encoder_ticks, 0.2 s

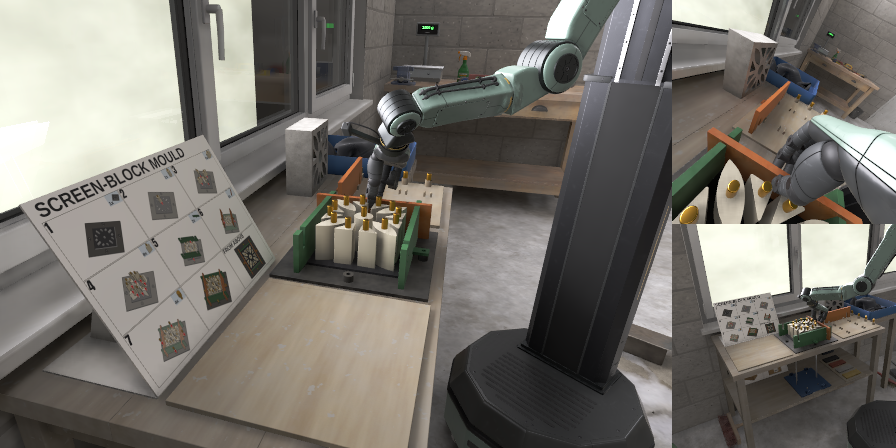R joints 22 21 61 -35 -94 125, 497 -310 96, 11 -12 -99, -79 -61 -1, 6, tips 20 43 149, 31 69 150, 9 68 150, -14 52 67. Torso joints 817. Base. Camera 1216 416 466, -59 -71 -40, -77 63 2
2297,2288,2740,1645,977,3470,6,20,43,149,31,69,150,9,68,150,-14,52,67,817,0,0,2048

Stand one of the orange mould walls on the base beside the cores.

2296,2287,2740,1646,979,3472,0,21,64,141,29,59,146,7,54,143,-14,52,67,817,0,0,2048
